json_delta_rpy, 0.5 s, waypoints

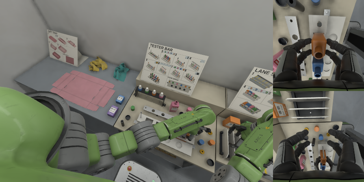R 469 -391 194, 0 0 -100, -100 1 0, 53, tips 18 -34 146, 18 34 146, -18 34 146, -18 -34 146. L 442 -163 107, 0 0 -100, -100 0 0, 36, tips 18 27 146, 18 -25 146, -18 -26 146, -18 26 146. Base. Camera 102 28 850, 55 24 -80, 40 -92 0

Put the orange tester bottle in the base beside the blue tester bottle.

{"right": {"position": {"x": 26.4, "y": 55.8, "z": -6.0}, "rotation": {"roll": 0.1, "pitch": 0.1, "yaw": 2.3}, "grip": 0.43, "thumb": {"thumb_x": 0.0, "thumb_y": 0.5, "thumb_z": 0.1}, "index": {"index_x": 0.0, "index_y": 0.7, "index_z": 0.0}, "middle": {"middle_x": 0.0, "middle_y": 0.1, "middle_z": 0.0}, "ring": {"ring_x": 0.0, "ring_y": -1.1, "ring_z": 1.0}}, "left": {"position": {"x": 0.8, "y": 2.1, "z": 18.9}, "rotation": {"roll": -0.1, "pitch": 0.1, "yaw": -0.3}, "grip": 0.40, "thumb": {"thumb_x": 0.0, "thumb_y": 7.0, "thumb_z": 0.1}, "index": {"index_x": 0.0, "index_y": -8.7, "index_z": 0.1}, "middle": {"middle_x": 0.0, "middle_y": -8.4, "middle_z": 0.1}, "ring": {"ring_x": 0.0, "ring_y": 7.9, "ring_z": 0.0}}}
